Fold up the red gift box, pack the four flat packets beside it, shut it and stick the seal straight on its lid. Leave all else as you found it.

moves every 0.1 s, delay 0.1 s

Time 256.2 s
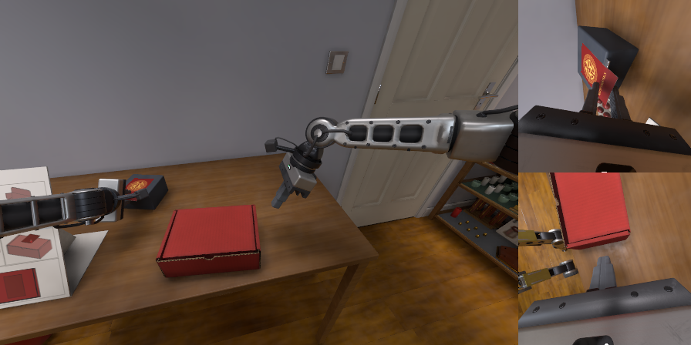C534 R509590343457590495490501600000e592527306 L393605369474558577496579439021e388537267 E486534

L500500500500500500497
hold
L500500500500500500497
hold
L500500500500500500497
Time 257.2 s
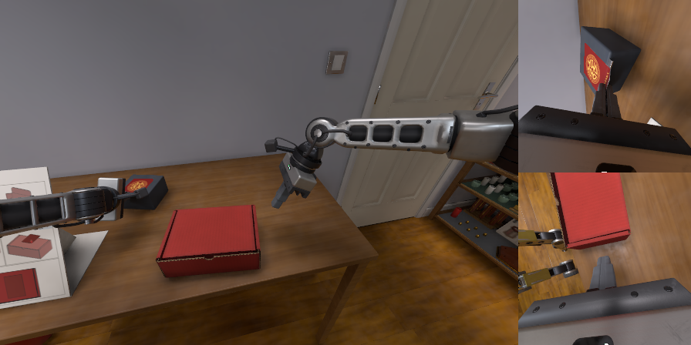C534 R509590343457590495490501600000e592528306 L393604369474557578496580440000e388537267 E486534

hold
L500502500
L500499501
L500494504
L500489506
L500485509
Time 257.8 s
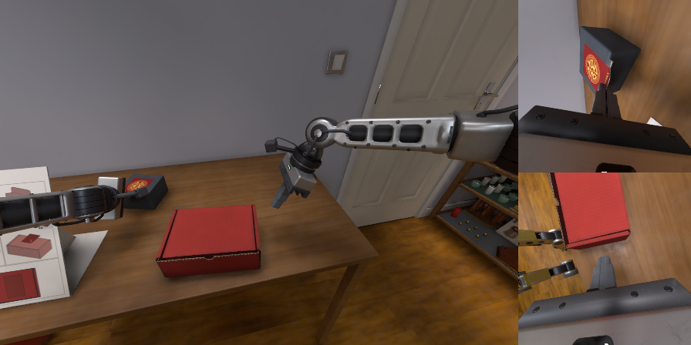C534 R509590343457590495490501600000e592528306 L393603369474558577496579439000e388536267 E486534

L500488510
L500493507
hold
hold
hold
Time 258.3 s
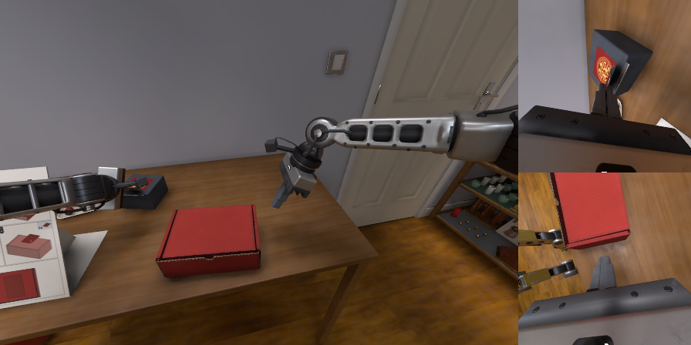C534 R509590343457590495490501600000e592527306 L394598373474558577496579439000e390533268 E486534

L500493504
L500486508
L500482510e506489506
L500482510e507487506
L500480510
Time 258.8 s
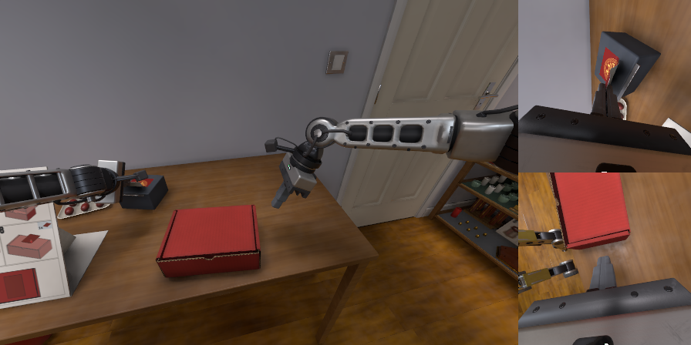C534 R509590343457590495490501600000e592528306 L394594375475558577496579439000e391531270 E486534

R500500500 L500481510
L500482510
L501480509
L501481506e500498499
L500480503
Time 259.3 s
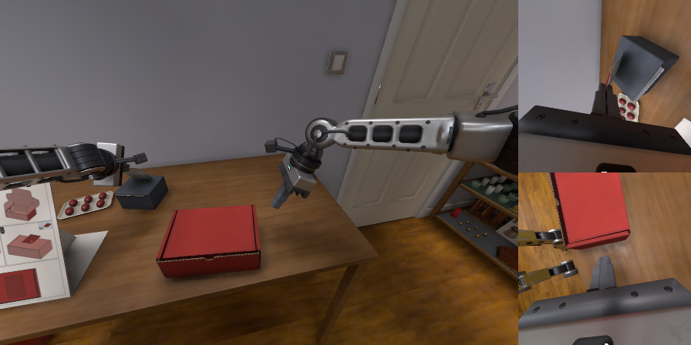C534 R509590343457590495490501600000e592528306 L394584381474558577496579439000e394526272 E486534

L499480497
L499478493
L500487493
L500496497
hold
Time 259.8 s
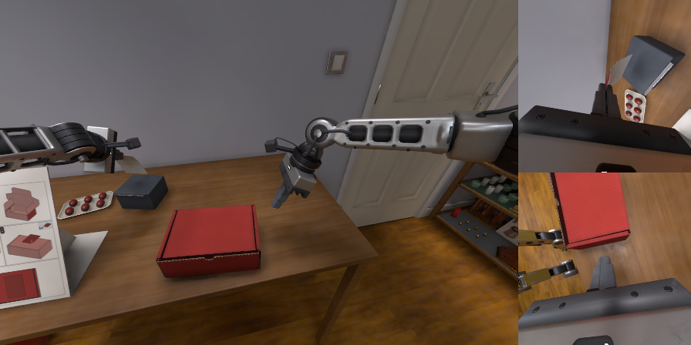C534 R509590343457590495490501600000e592528306 L394573379474558577496579439000e392522269 E486534

hold
L509500496
L518500492500499500500
L525499489499498500500
L530499487499498500500
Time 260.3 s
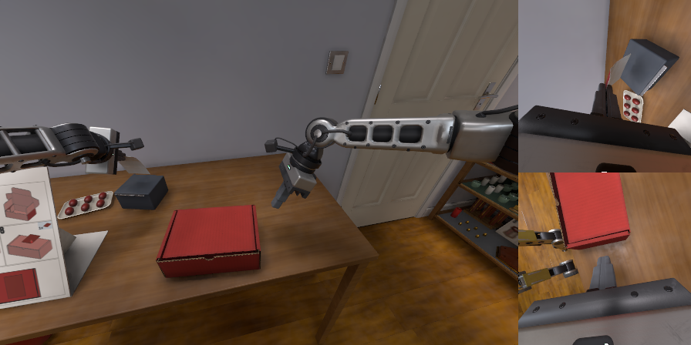C534 R509590343457590495490501600000e592528306 L396573378474558577496579439000e392521269 E486534

L535499485499498500500
L538498483499498500500
L540497482499498500500
L543498481499498500500e512490508
L545498480499497499500e516489511
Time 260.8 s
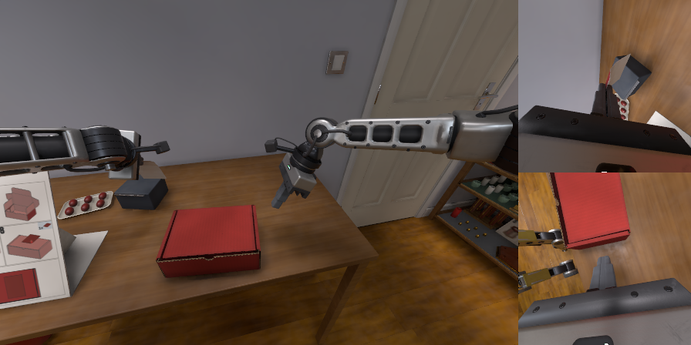C534 R509590343457590495490501600000e592528306 L416572369471559575498578438000e394518270 E486534

L546498479498497499500
L547499479498497500500
L546500479
L545502480499498500500
L544504480498497500500
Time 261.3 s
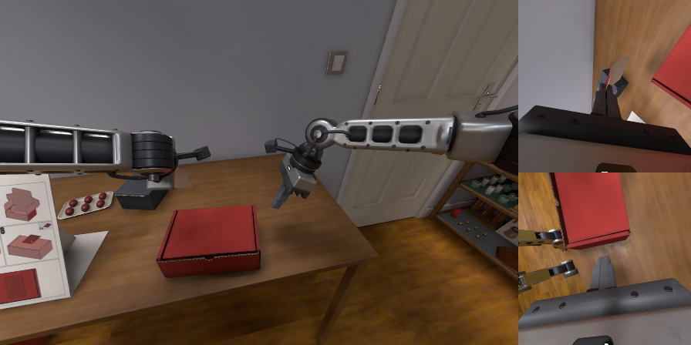C534 R509591343457590495490501600000e592528306 L441572357468561572502577436000e404514277 E486534

L542507481498497500500
L540507483
L535507484499498499500e527500511
L532507486
L527507489499499500500
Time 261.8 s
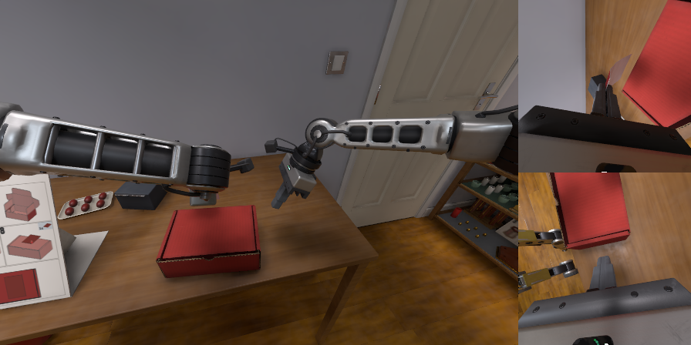C534 R509591343457590495490501600000e592528306 L463575347465563569505575434000e419514284 E486534

L521507491499499500500
L512504494
hold
hold
hold
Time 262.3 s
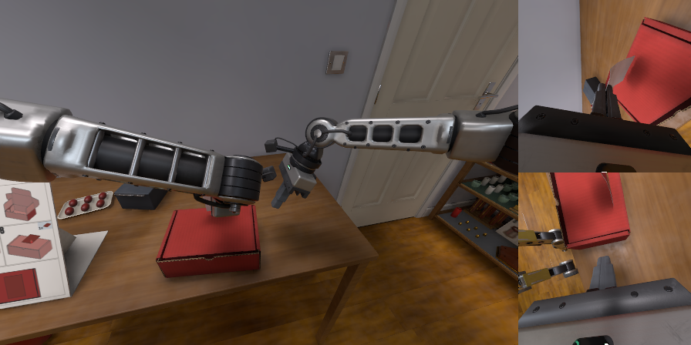C534 R509590343457590495490501600000e592528306 L472577343464564568506575434000e427516287 E486534

hold
hold
hold
hold
hold
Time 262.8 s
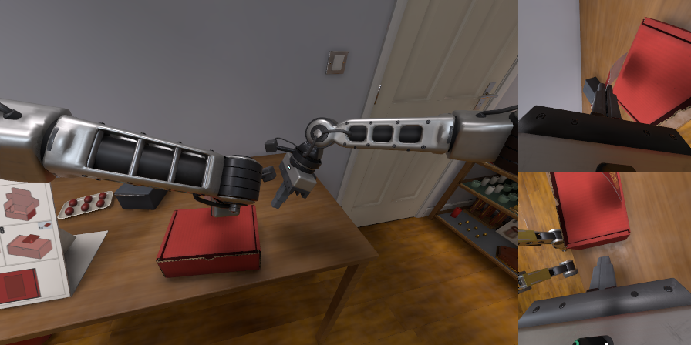C534 R509590343457590495490501600000e592528306 L472577343464564568506575434000e427516287 E486534

L500503499
L500506497
L501508496
L501508497
L500508497
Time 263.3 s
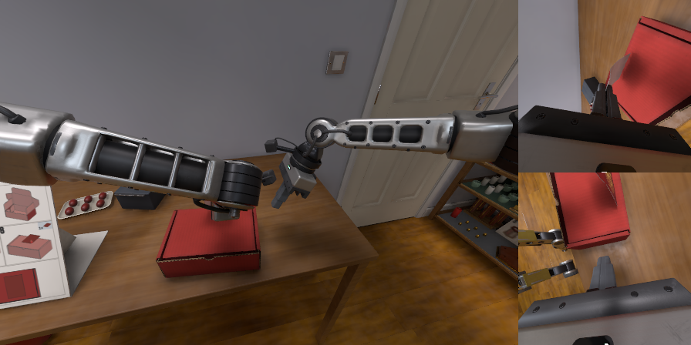C534 R509590343457590495490501600000e592528306 L472579342464564568506575434000e427517287 E486534

L500507497
L500506496
L501506493
L501507490
L501508487
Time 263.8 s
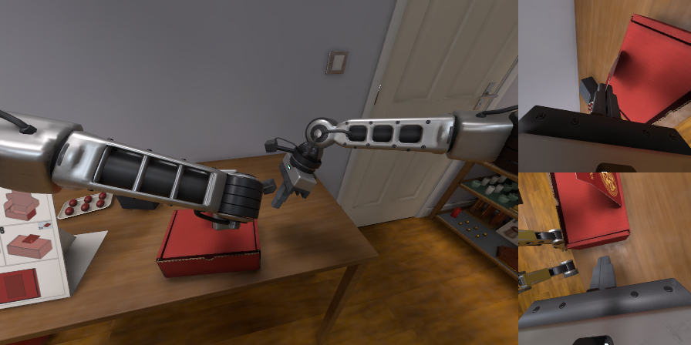C534 R509590343457590495490501600000e592528306 L472583339464564568506575434000e428519288 E486534

L501510485
L502513484
L502516485
R497501500 L502518486
R482503499500500497500 L501520487
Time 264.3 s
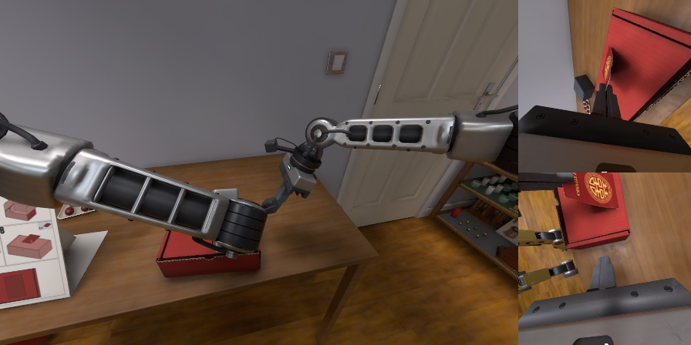C534 R509590343457590495490501600000e592528306 L473589332464564568506575434000e428522289 E486534

R467505498501500495500 L501521490
R459506498501500494500 L500520493
R458507497501501494500 L500518494
R459509496501501493500 L500511496
R462509496501500494500
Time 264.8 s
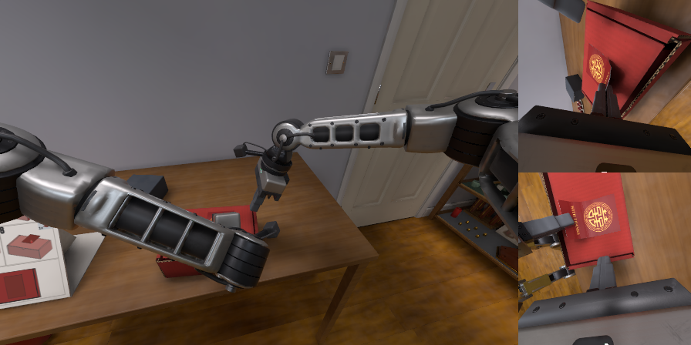C534 R493593342465594496491501600000e576526313 L474599327464564569506575434000e431528290 E486534

R477506498500500496500 L500500500
R492502499
hold
hold
R486508497501500496500e478496502
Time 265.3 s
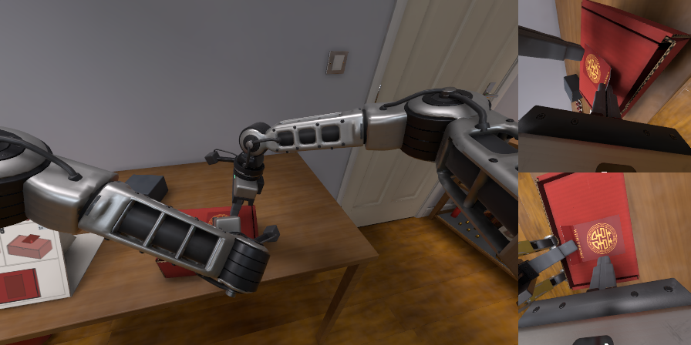C534 R482596341471596496491502600000e563526316 L474601326464564568506575434000e431529290 E486534

R473517494501500492500e459499503
R478520494501500494500
R493518496 L500500500500500500509
R501511499
hold
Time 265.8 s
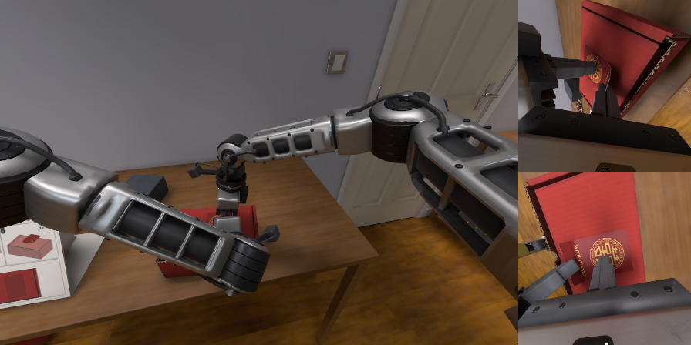C534 R475603339479598497491501600000e552527317 L474601326464564568506575434002e431529290 E486534

hold
L500501498
L501500486
R501504499 L499499475
R501498495 L485493476
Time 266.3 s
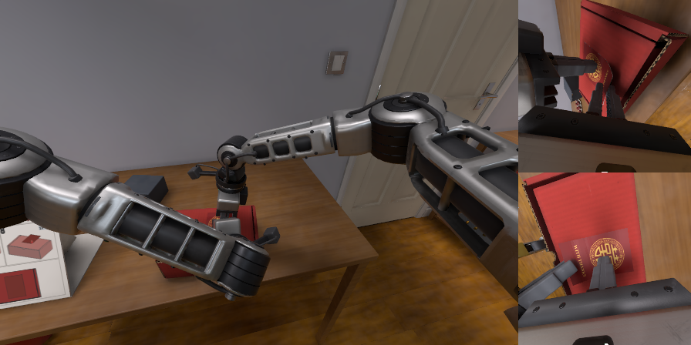C534 R475603339478598497491501600000e552527318 L474601324464564568506575434009e431529290 E486534

R501493492499500499540 L467486483
R500491494500500500540 L458483488
R500494498500500500532 L457483490
R501501500 L456486496e460479478
R500506500 L455488502e461480474
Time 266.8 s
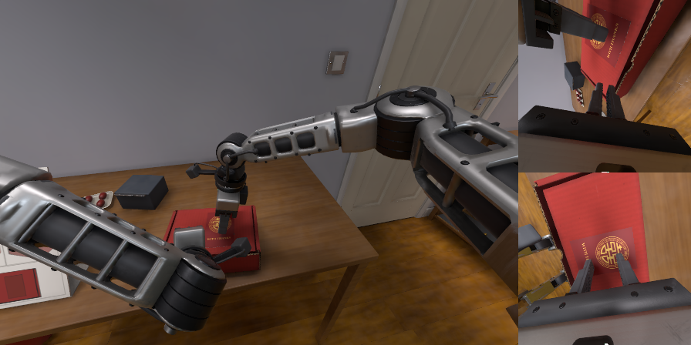C534 R475601336479598497491501600042e553525317 L458594314465564569506575434009e416522285 E486534

R500510500 L454490505
R500510500 L455490505
R500507500 L455489505
R500505500 L458490505e462501460
R500499500 L473495504e474507473
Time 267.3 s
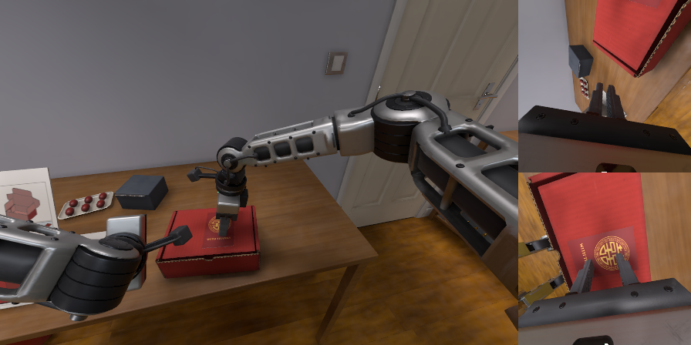C534 R475603337478598498492500600041e552527318 L433588317465564569506575434009e393514268 E486534

R500493500499500500540 L490498502e491505490
R500491500500500500540
R500495500500500500535
R500501500
R500506500
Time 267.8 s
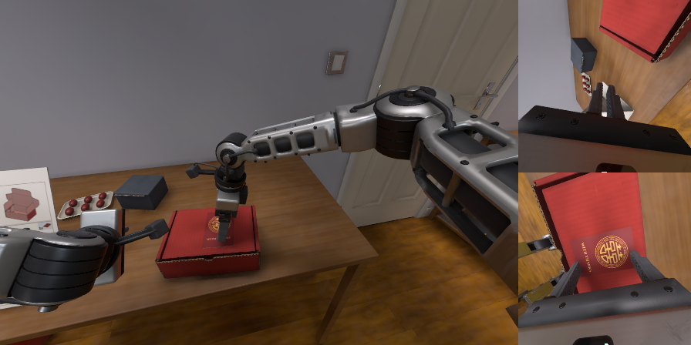C534 R475601337479598498492501600088e552525317 L427586317464564568506575434009e386515261 E486534

R500509500
R500510499
R500507500
R500505500
R500495500
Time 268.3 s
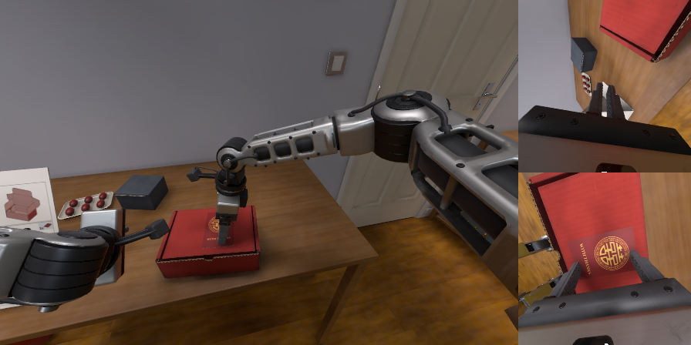C534 R475603337479598498492500600088e552527318 L427586317464563568506575434009e386515261 E486534

R502481500
R512464502499499503500
R524458502499499505500
R535463502499500505500
R542472501499500504500
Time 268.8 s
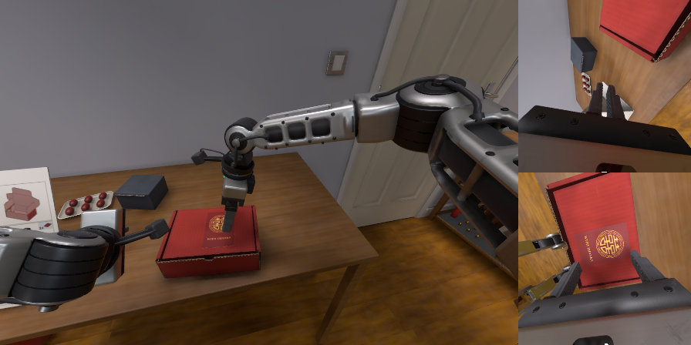C534 R480590337475597497491500600088e561521316 L427586317464564568506575434009e387515261 E486534

R546478501499500504500
R549482501499500504500e550497481
R550483501499500504500e549499477
R547485501499500504500e544502476
R529491500
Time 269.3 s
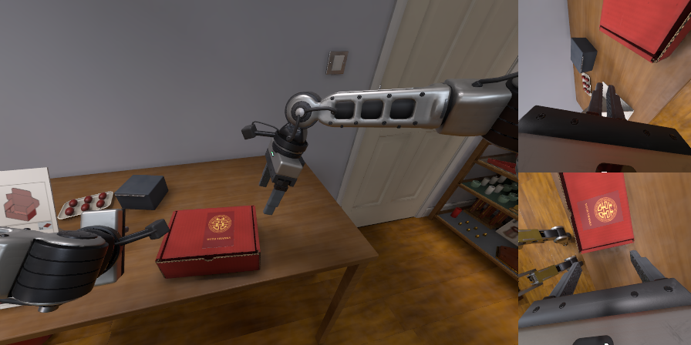C534 R505578337467594497491501600088e587519307 L427586317464564568506575434009e386515261 E486534

R510497500
hold
hold
L493483502500500500540
L485467504500500500540
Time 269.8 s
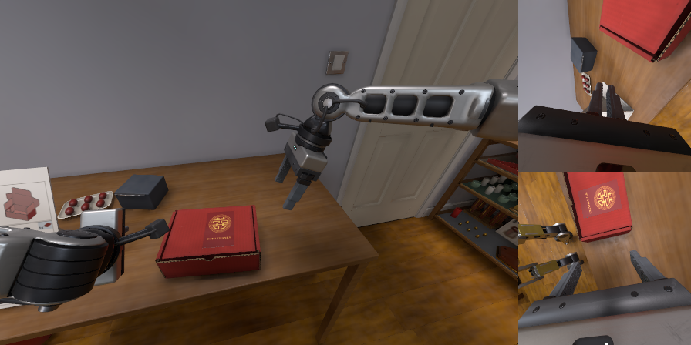C534 R513575337465594496491501600088e594519303 L427586317464564568506575434009e387515261 E486534

L481460503500500500533
L483462503
L490476503
hold
L499500500
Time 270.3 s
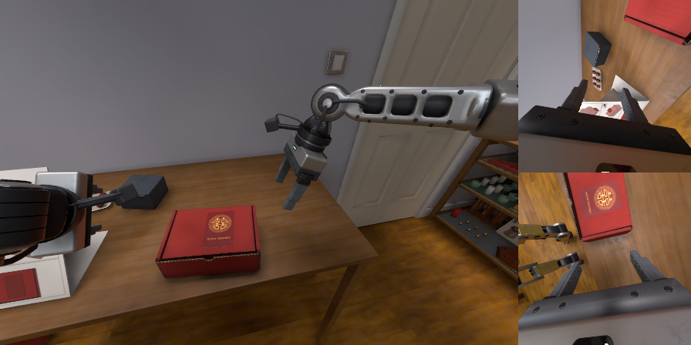C534 R513575337466594496491501600088e594519303 L419569319465564568506575434060e381509247 E486534

hold
R500500500
hold
hold
hold
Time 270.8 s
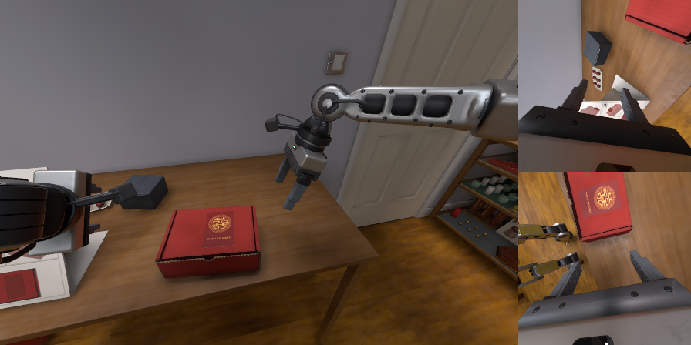C534 R513576337466594496491501600088e594519303 L419569319464564568506575434060e380509246 E486534

hold
hold
hold
hold
hold
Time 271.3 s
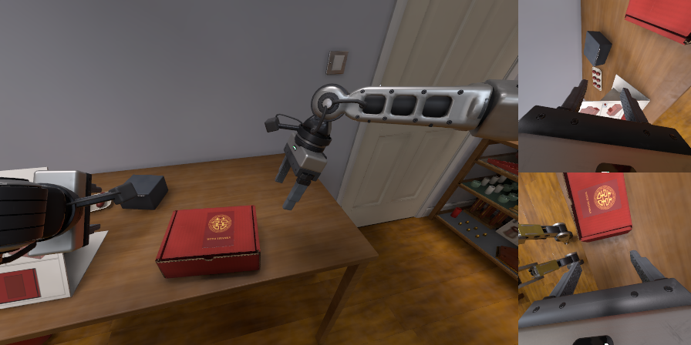C534 R513576337466594496491501600088e594519303 L419569319464564568506575434060e380509246 E486534

done
